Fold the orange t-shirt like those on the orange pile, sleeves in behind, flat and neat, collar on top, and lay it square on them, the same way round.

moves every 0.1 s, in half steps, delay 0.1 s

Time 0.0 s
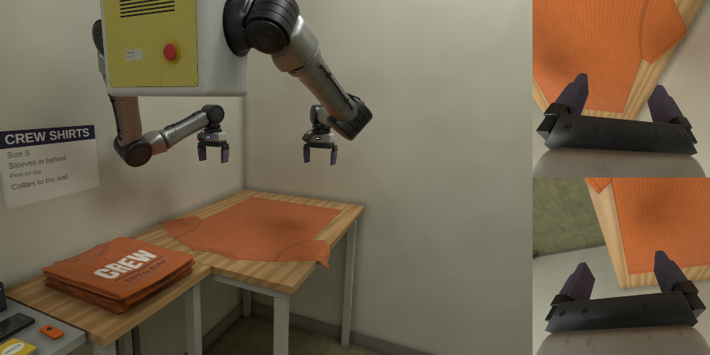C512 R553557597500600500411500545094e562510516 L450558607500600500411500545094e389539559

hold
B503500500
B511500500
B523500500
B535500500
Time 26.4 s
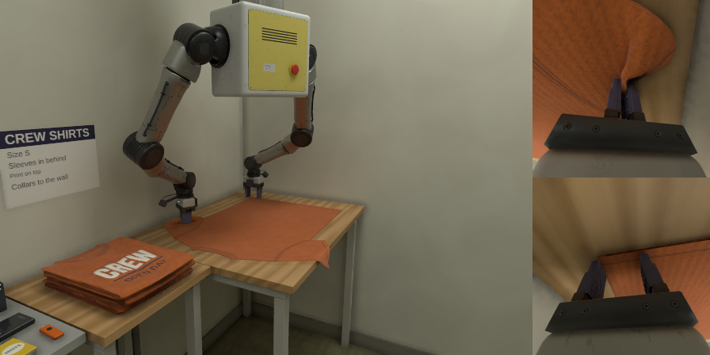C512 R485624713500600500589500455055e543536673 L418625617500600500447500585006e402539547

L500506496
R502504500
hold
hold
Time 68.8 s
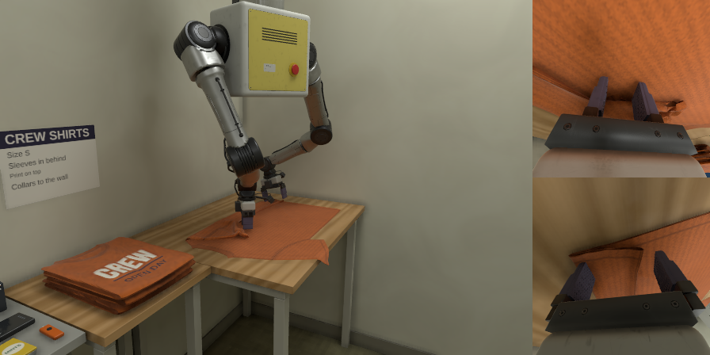C512 R514621696524596488586473457093e564533669 L483623600499600500517500401040e486541527

L484504498
L486502498
L492500498
hold
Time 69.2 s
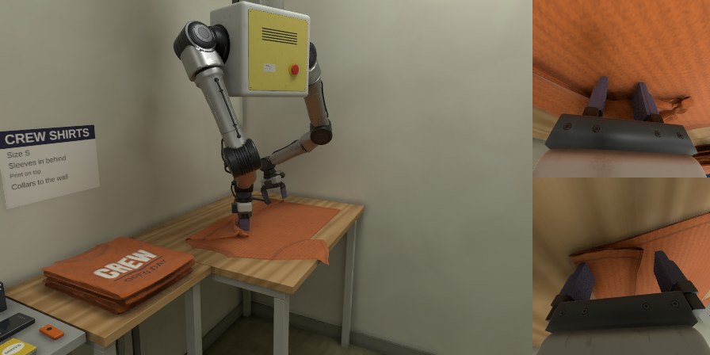C512 R514621696524596488586473457093e564533669 L480624600500600500516500401040e484541526

hold
L500500500500500500497
hold
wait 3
L498500500500500500497
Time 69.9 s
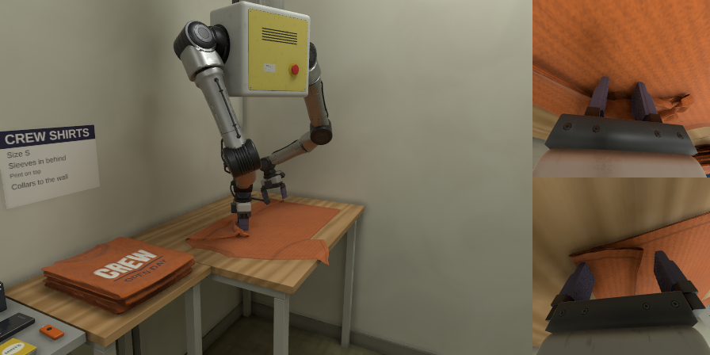C512 R514621696524596488586473457093e564533669 L479624600499600500516500401037e484541526

hold
L500500498500500500497
L500500498
L500500500500500500497
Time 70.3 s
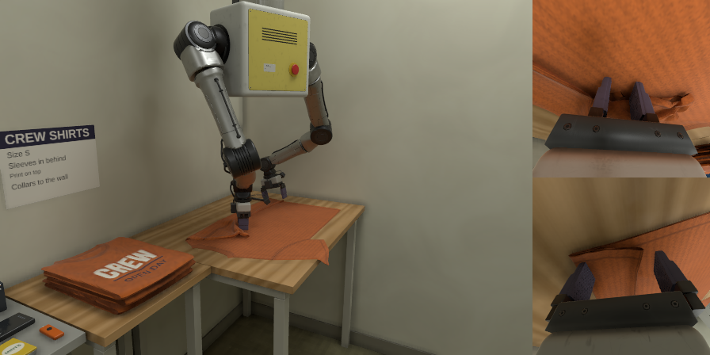C512 R514621696524596488586473457093e564533669 L479624600500600500516500401031e484542526

hold
L500500500500500500497
hold
L500500498500500500497
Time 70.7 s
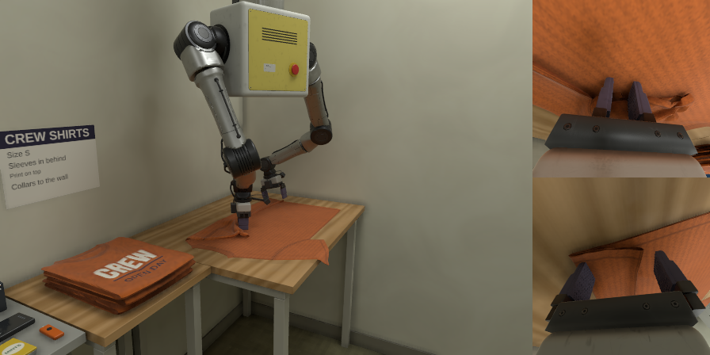C512 R514621696524596488586473457093e564533669 L479624600500600500516500401025e484542526

hold
L500500500500500500497
hold
L500500500500500500497
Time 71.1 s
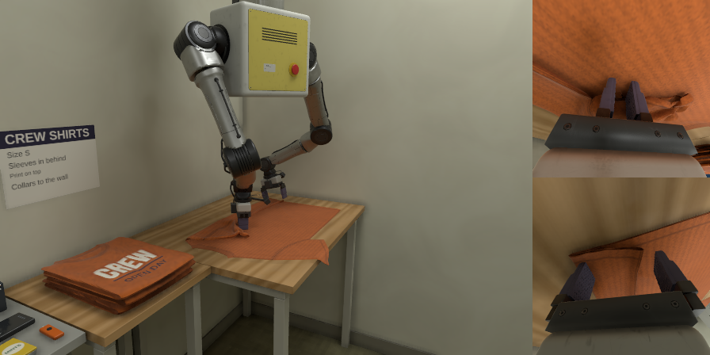C512 R514621696524596488586473457093e564533669 L479624599500600500516500401019e484541526

hold
L500500500500500500497
hold
L500500500500500500497
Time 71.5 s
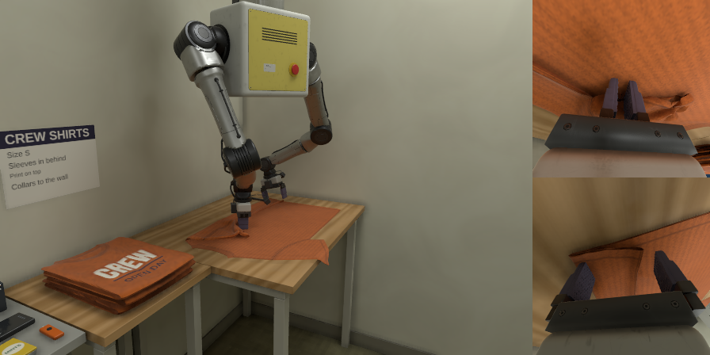C512 R514621696524596488586473457093e564533669 L479624599500600500516500401013e484541526

hold
L498500500500500500497
hold
L500500500500500500497
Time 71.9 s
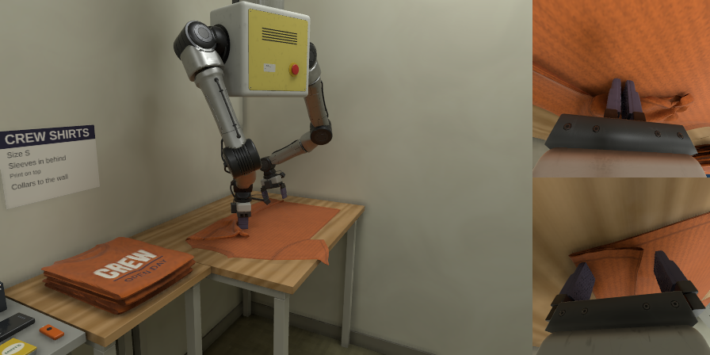C512 R514621696524596488586473457093e564533669 L479624600500600500516500401005e484541526

L500500498
hold
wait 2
L500500500500500500508
hold
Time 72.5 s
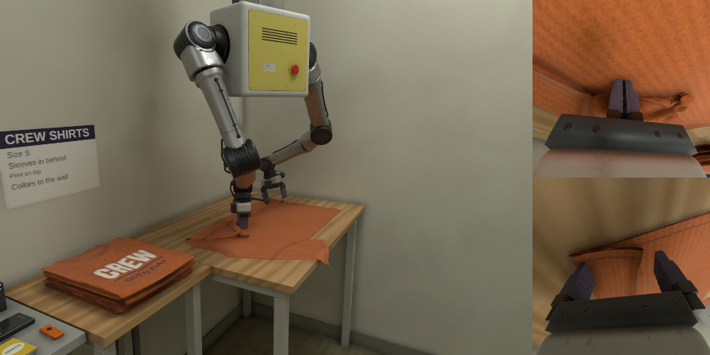C512 R514621696524596488586473457093e564533669 L479624599500600500516500401002e484541526

hold
hold
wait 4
L504498502500502500500
L508496504
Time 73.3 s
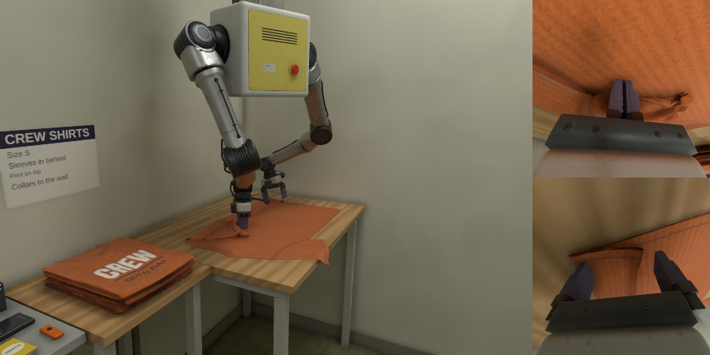C512 R514621696524596488586473457093e564533669 L479624599500600500516500401003e484541526

L512492506500502500500
L516490506500502500500e502500504
L520492510500504500500
L520494510500504500500
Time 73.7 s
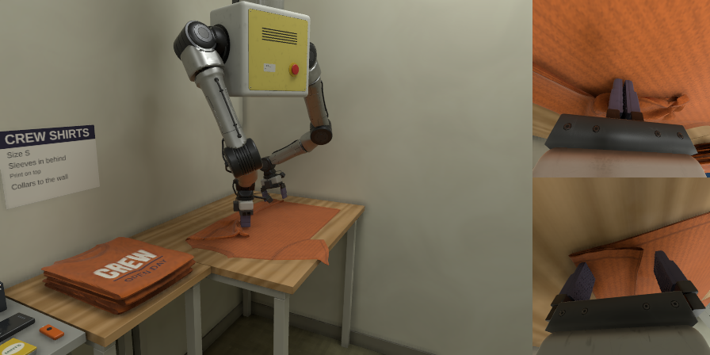C512 R514621696524596488586473457093e564533669 L483622601499600500514500401003e485541527

L520496512500504500500
L520498512498504500500
L520500512e498504512
L522500514500504500500e492506512
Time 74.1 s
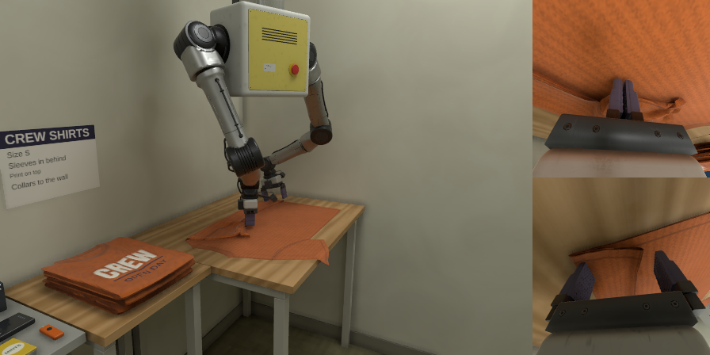C512 R514621696524596488586473457093e564533669 L486622603499600500512500401003e486541529

L522504514e490506512
L522506514500504498500e490506516
L518506512e488508514
L514504510e486506510
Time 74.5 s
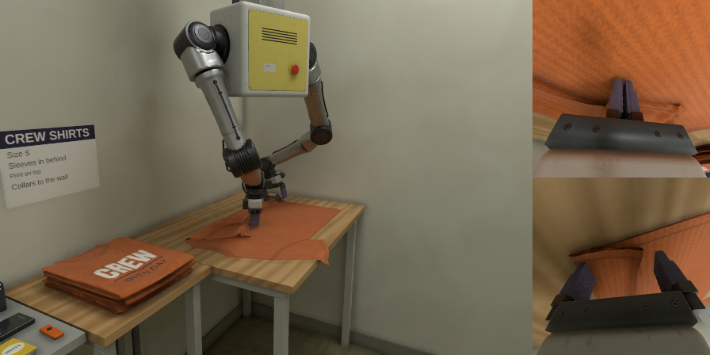C512 R514621696524596488586473457093e564533669 L491623606500600500509500400003e484542532

hold
hold
hold
hold
L504502498500502500500
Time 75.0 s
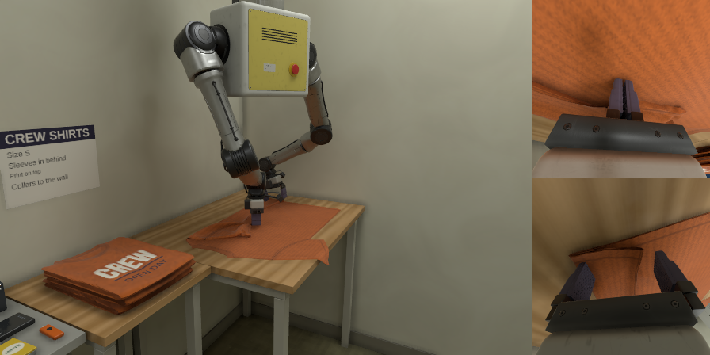C512 R514621696524596488586473457093e564533669 L492623607500600500509500400003e483543533

L508502496
L510502496500504500500
L510502496
L508502496500504500500
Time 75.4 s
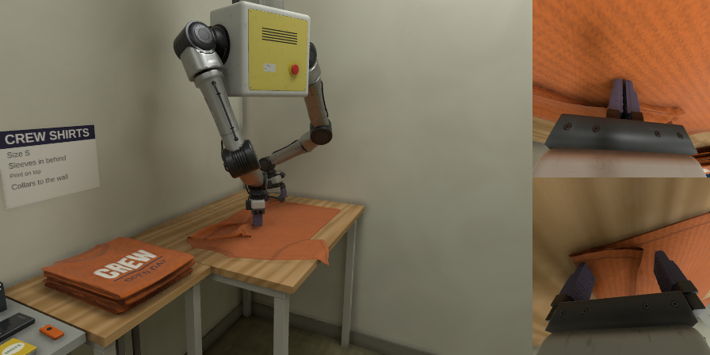C512 R514621696524596488586473457093e564533669 L494623607500600500507500400003e483543533

L508502496
L504500496
L502500498
hold
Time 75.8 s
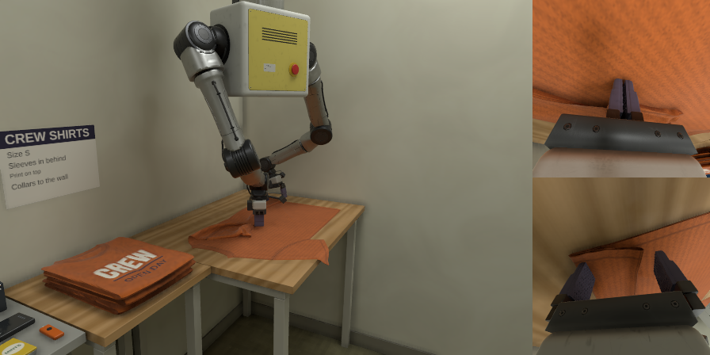C512 R514621696524596488586473457093e564533669 L495624606500600500506500400003e483543533

hold
L500500500502500500540
L500500500502500500540
L500500500500500500540
L500500500498500500540
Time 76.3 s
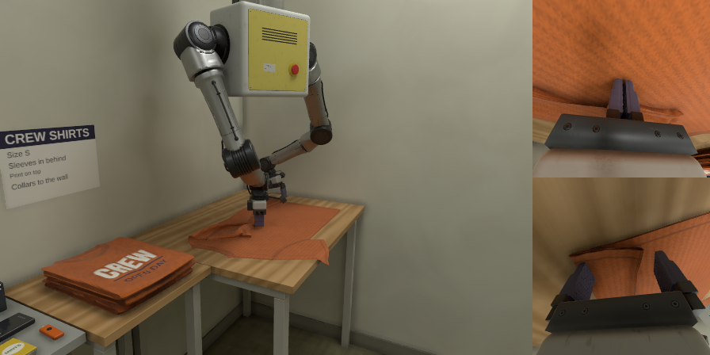C512 R514621696524596488586473457093e564533669 L495624606500600501506501400003e483543532

L500500500500500500540
L498500500500500500534
hold
hold
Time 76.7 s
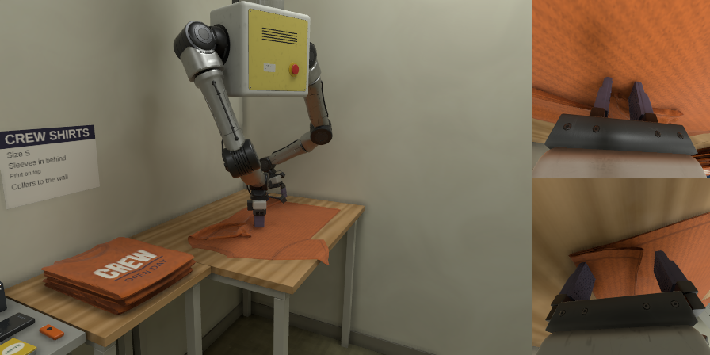C512 R514621696524596488586473457093e564533669 L495624606500600500506500400034e483543533

hold
hold
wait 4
L502498498500502500500
L504488498500506500500
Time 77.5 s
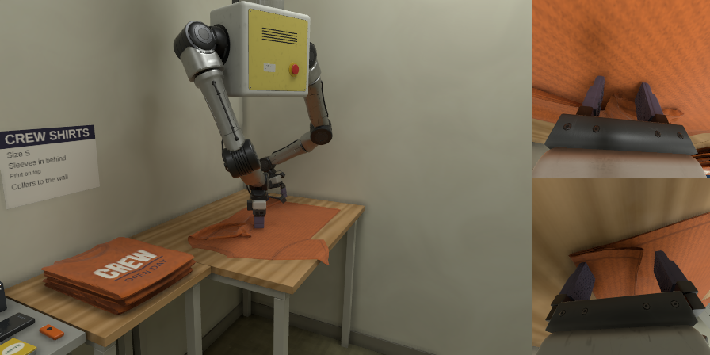C512 R514621696524596488586473457093e564533669 L495624606500600500506500400050e483543533

L506478496500510500500
L510466490500516500500
L512458480500520500500
L511458470500524500500
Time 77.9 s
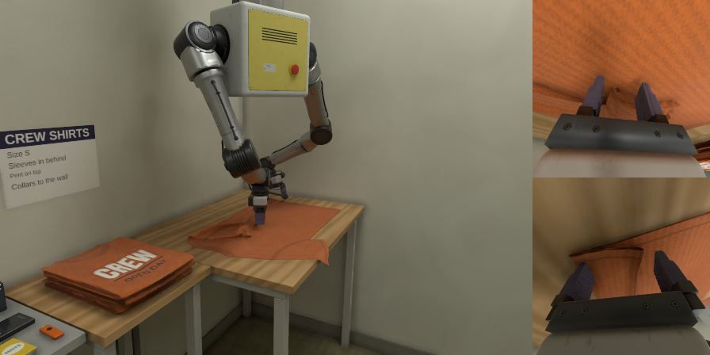C512 R514621696524596488586473457093e564533669 L497618605500600500496500400050e484542530

L507462464500524500500
L505470458500524500500e481496454
L503476454500524500500e477496452
L501482448500524500500e475494451
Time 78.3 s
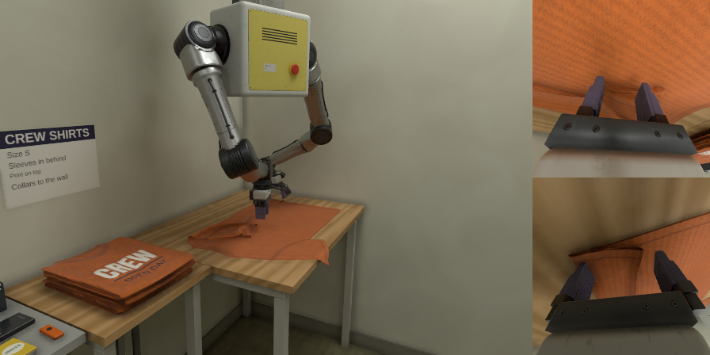C512 R514621696524596488586473457093e564533669 L498611597500600500479500402050e482541521

L499486444500524500500
L495490442500524500500
L493496442500524500500
L491500442500524500500
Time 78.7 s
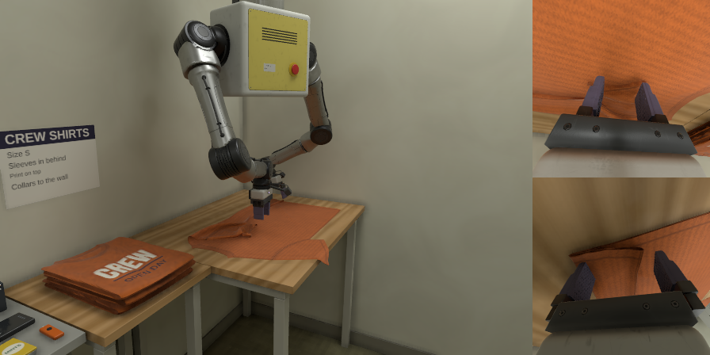C512 R514621696524596488586473457093e564533669 L498608585500600501462501407050e477539511

L489502444500524500500
L491504456500518500500
L493504470500512500500
L496504486500506500500
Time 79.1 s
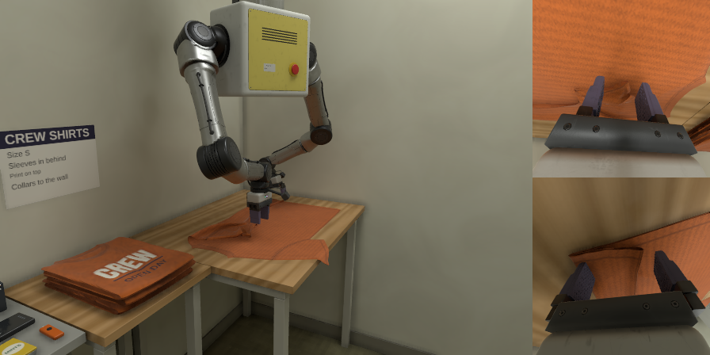C512 R514621696524596488586473457093e564533669 L496608575500600501449501414050e470537502

hold
L500500500
hold
R500502498500500498460 L502500498500500500520
R500496498500504498460 L512498494
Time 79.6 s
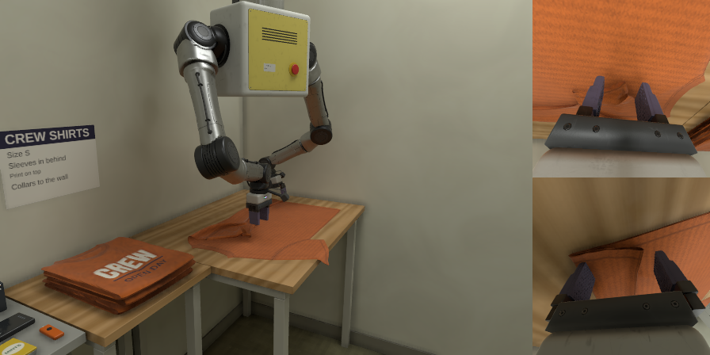C512 R514621696524596488586473457093e564533669 L496609574500600501447501415050e469537500

R502488498500508500460 L524498485
R510478496502510502500 L541496475e516490490
R518472494504514504465 L555494467e522486486
R532470487506518504500 L565494461e530482483
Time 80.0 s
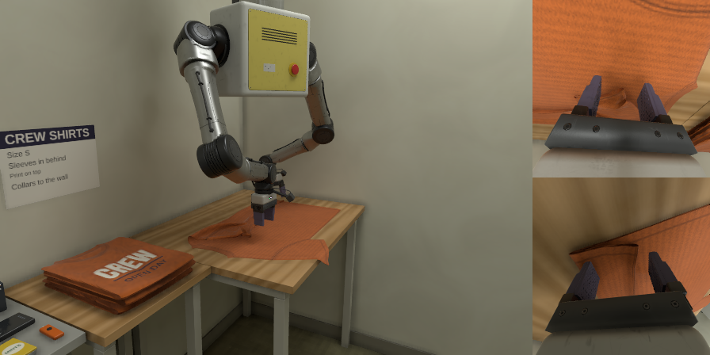C512 R515618695523597488584474452073e566532669 L502608570500600501447501415062e471536499

R542470481506520504500 L571494458500498500500e536478485
R555474475506520506500 L571496458e536478487
R565478471504520506500 L569498460500498500500e536478489
R575484464504522504500 L565500463e532482491
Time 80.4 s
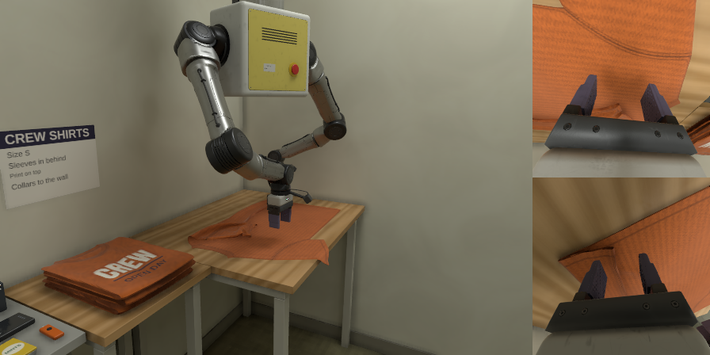C512 R527612690517598489575480438052e583525666 L518607561500600501448501414070e480530495

R581488462506522504500 L563500461498498500500e530482493
R587494460506520506500 L559502463
R593496460506520506500 L559502465
R595498458504520504500e565444469 L555504467500498500500
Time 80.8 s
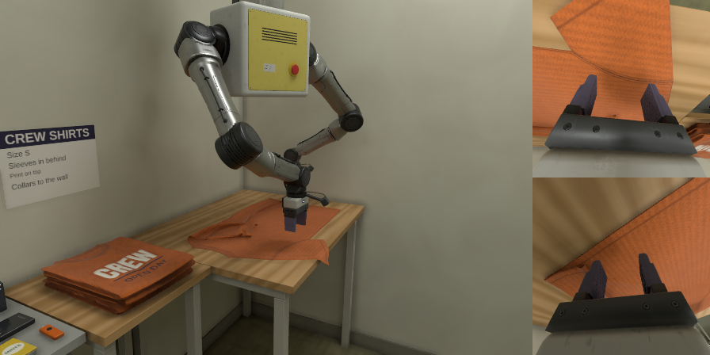C512 R542610683512599491567485427052e595517662 L530607554500600500449500414070e485528495

R595502456504520504500e559446465 L553504469
R593506456506522506500 L549506469
R593508460506522506500 L547508471
R591510462506520504500 L545510473500498500500
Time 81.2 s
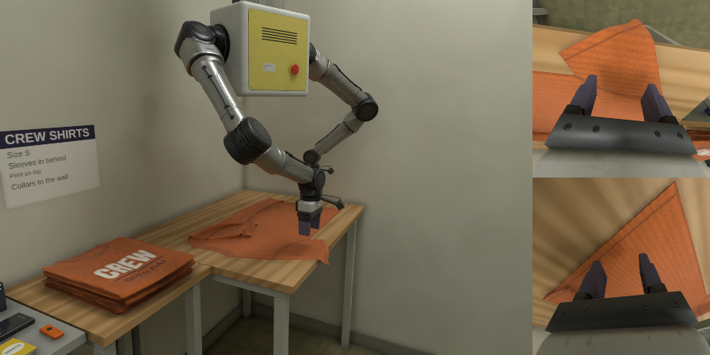C512 R562610674507599493555490417052e607505655 L541608548500600500450500414070e490525495

R585514464506520504500 L543512475
R579516466506520504500 L541512475
R571516470506520504500 L537512475500498498500
R558516479504518504500e515492464 L532512479
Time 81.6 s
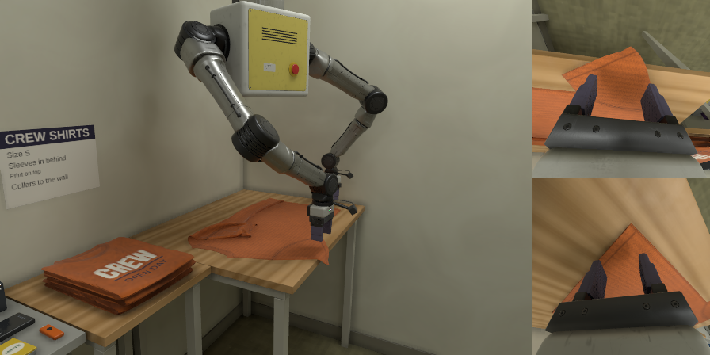C512 R580613667504600496542495410052e614498649 L550611543499600500451500413070e495523498

R544516483504516504500e509500468 L526512483
R530512489504514504500 L520510488
R518508494502510502500 L514508494
hold
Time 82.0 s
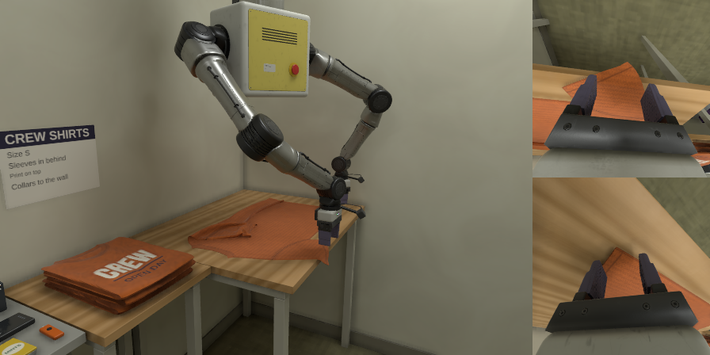C512 R588616664500600499532499405052e617497643 L555613539500600500451500413070e498523500

R502502502
hold
R500500500
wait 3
R498500498
hold
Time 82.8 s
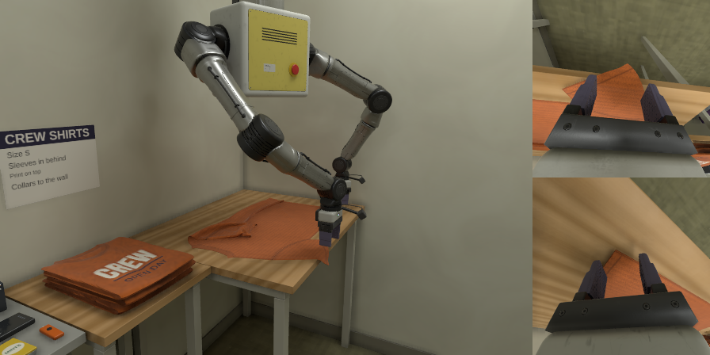C512 R589616664500600499531499405052e617497642 L556613539500600500451500413070e499523501

hold
hold
R500504502 L504502498
R500510502502500500500 L506506496
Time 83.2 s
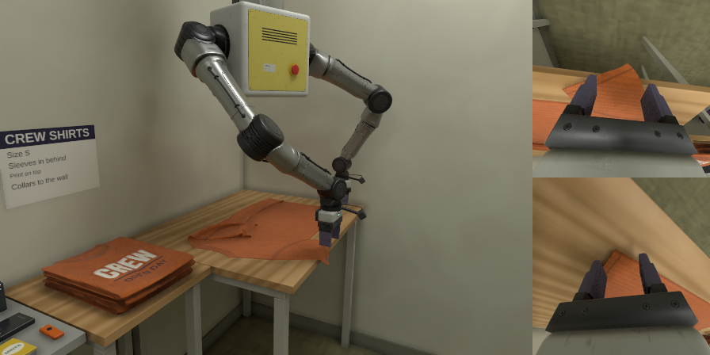C512 R589616664500600499531499405052e617497642 L556614539500600500451500413070e499523501

R498514502 L508512494500502502500
R498516502 L508518492498504502500
R498518502 L508522494500504500500
R500518502 L506526496
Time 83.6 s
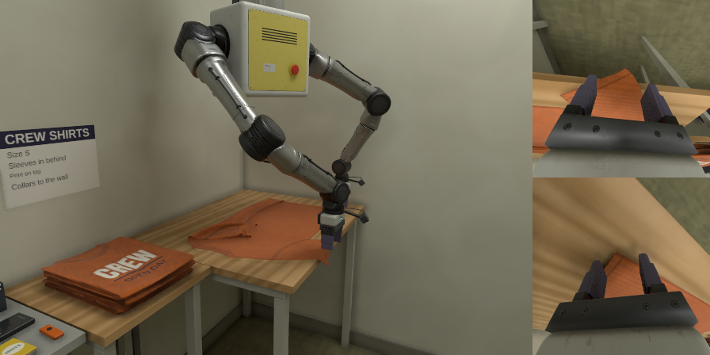C512 R588619665500600500531500405052e616499641 L557616538499600499450499413070e500523503

R498518502 L504530494500504500500
R498516502 L504534496e499518534
R498516504502500500500 L504534498500504500500e495522538
R500516504 L500524500
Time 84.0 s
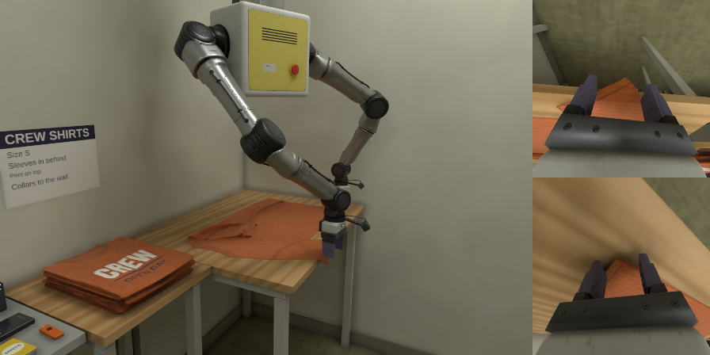C512 R588623665500600500531500405052e614503641 L558623537499600500448499415070e500526509

hold
R500504500
hold
hold
hold
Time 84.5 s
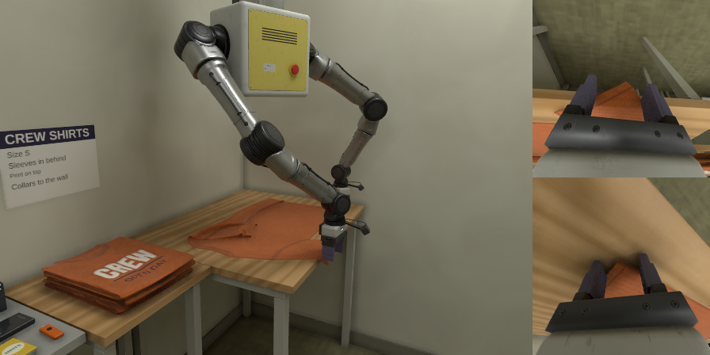C512 R588625665500600500531500405052e613505641 L558625537499600500447500415070e500528512

R500498500
Re508500500 Le496510484
Re514502502 L500498500e495518474
Re516504504 Le495522468
Re516502504 Le495522470
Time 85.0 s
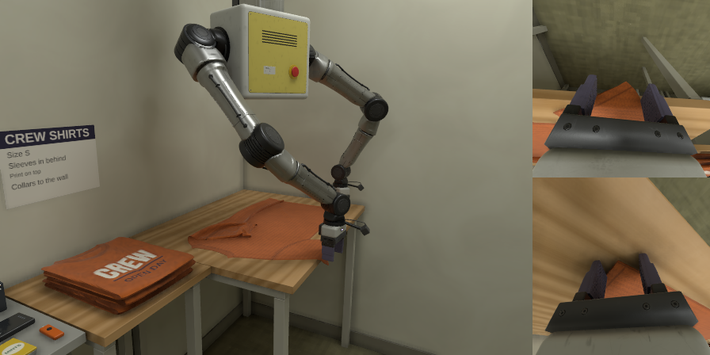C512 R588625665500600501531500405052e614505641 L558625537499600500447500415070e499530509

Re516504504 L500502500e495524472
Re514504504 Le497522476
Re510504502 Le498518480
R500502500 L500500500
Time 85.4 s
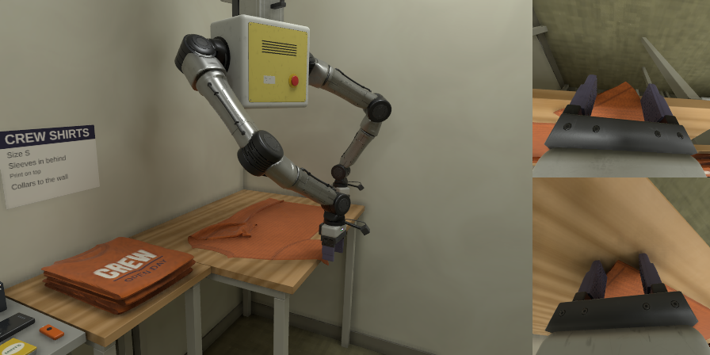C512 R588625665500600501531500405052e617506642 L558625537499600500447499415070e498535503

Re502502502 Le500506494
hold
R500500500
hold
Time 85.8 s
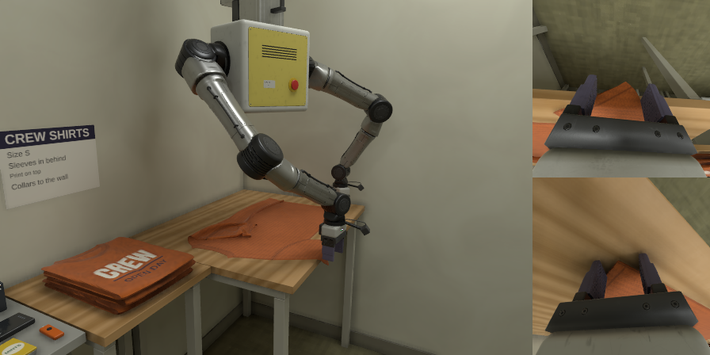C512 R588625666500600501531500405052e618506642 L558625537499600500447500415070e498536502

hold
R500502500 L500508502
R500504500 L500514502
R500504500 L498518502500502498500
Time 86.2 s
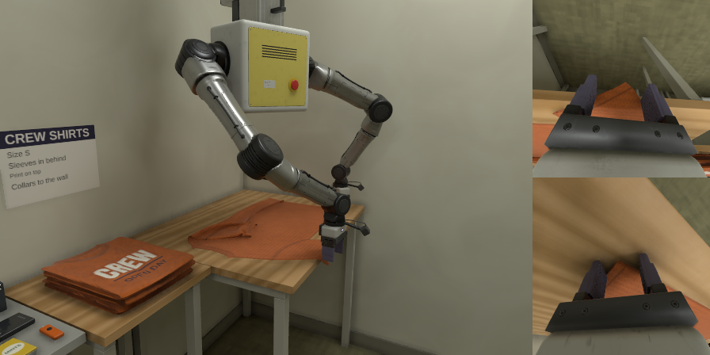C512 R588625665500600500531500405052e618506642 L558626537499600500447500415070e498536502

R498504500 L498518500
R498504500 L500518500
R500504500498500500500 L500516500
hold
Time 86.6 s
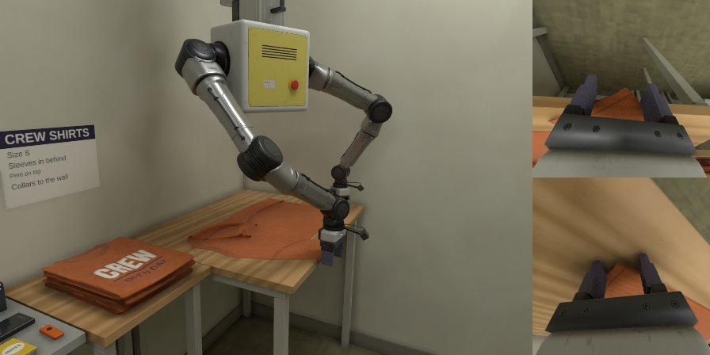C512 R588625666500600500531500405052e618507642 L558630537500600500446500416070e498538504

L498504500
R500504498500500500500
hold
hold
L496508498500502500500
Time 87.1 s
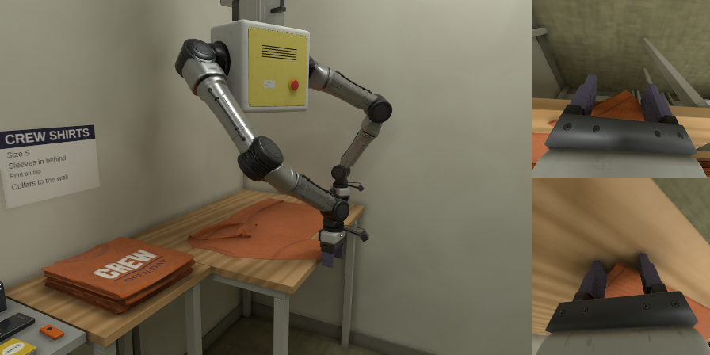C512 R588626666499600500531500405052e618507643 L558630537500600500446500416070e498538505

L494516496
L492520496
L494518496
L496510498
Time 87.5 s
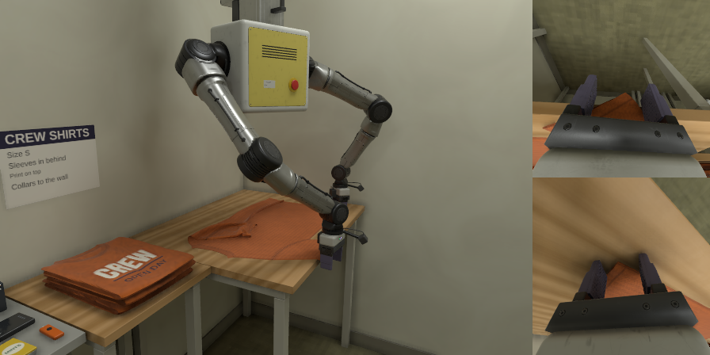C512 R588626666499600500531500405052e618507643 L557633537500600500446500416070e498539507

L498504500
hold
hold
R500504498500500498496 L498500500500500502496
hold
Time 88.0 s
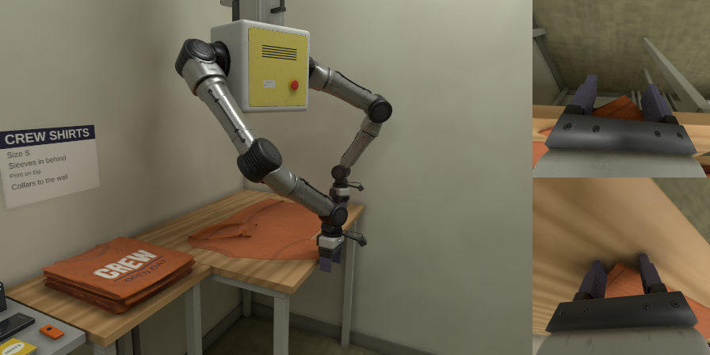C512 R588626666499600500531500405052e618507643 L557635537500600500446500416070e498540507

hold
R500504500498500500500
L500500498500500500496
R500504498498500500496
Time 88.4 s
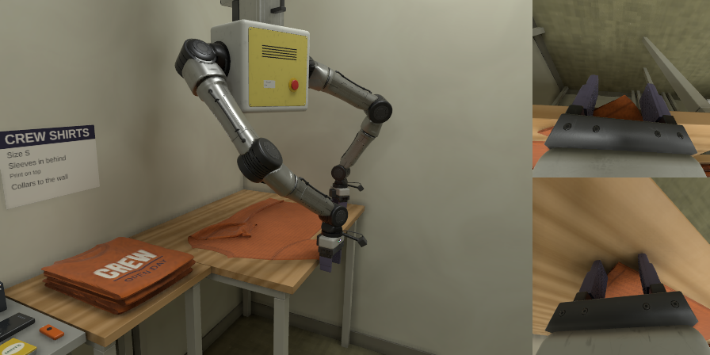C512 R588626666500600501531501405048e618507642 L557635537499600500446500416066e498540508

L500500498500500500496
R502504496500500498496
L500500500500500500496
R502504496498500498496
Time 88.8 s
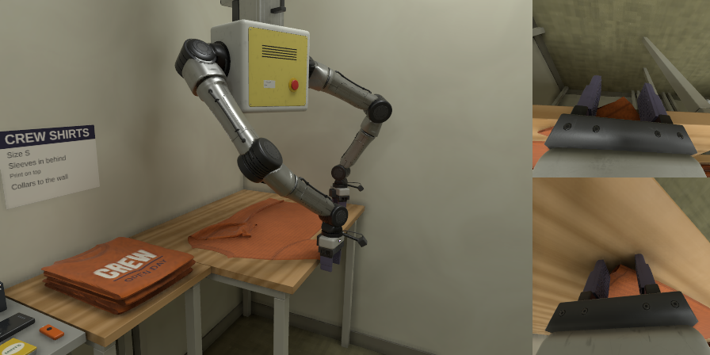C512 R587626666499600500531501405041e618507643 L557635537499600500446500416058e498540508

L500500498500500500496
R502504498498500500496 L498500498
L498500498500500500496
R502504496500500498496
